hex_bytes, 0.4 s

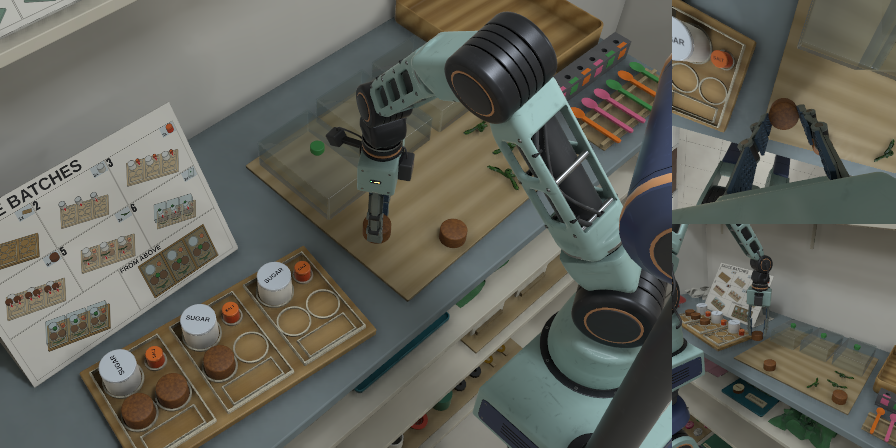R 74 1145 911, 1 100 0, 22 0 98, 47. Base. Camera 1251, 0 79 62, 100 0 0

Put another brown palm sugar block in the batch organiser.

A7944F6EF7FB8056FDAE9800800800
